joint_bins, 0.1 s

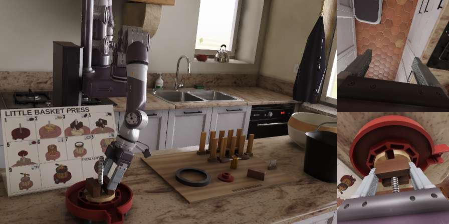R joints 108 60 19 78 -57 26 124, -161 -607 98, -39 -1 -92, 2 -100 0, 71. L joints 60 -4 20 125 0 39 -60, 190 415 352, 0 0 -100, 0 100 0, 94. Torso joints 990. Base. Camera -546 -1574 623, 50 82 -26, 86 -50 10

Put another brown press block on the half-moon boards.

128 128 128 128 128 128 128 219 128 128 128 128 128 128 128 255 128 128 128 128
